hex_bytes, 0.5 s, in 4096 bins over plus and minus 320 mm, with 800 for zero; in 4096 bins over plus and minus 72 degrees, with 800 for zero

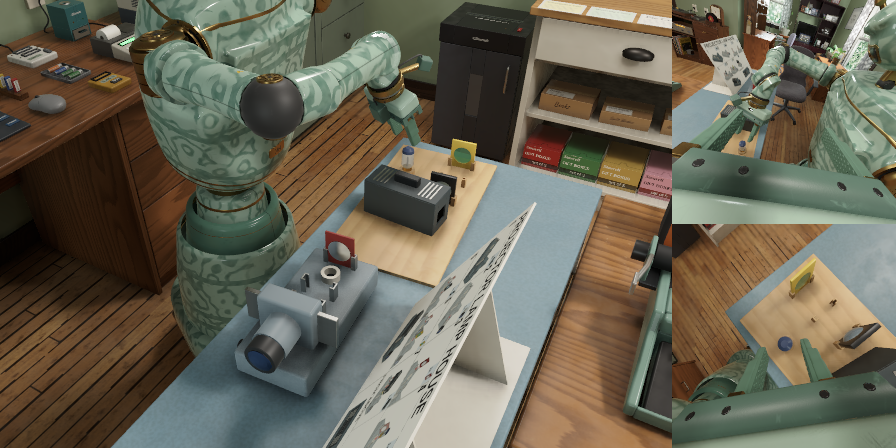R 135 628 1104, 34 91 25, 58 0 -82, 45. L 130 380 1289, -48 30 -82, -87 -3 49, 110. Base. Camera 737, -1 62 79, 100 1 0

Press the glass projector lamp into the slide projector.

7D07FB89E7FA7FB7EDA6B800800800800800800000800800800
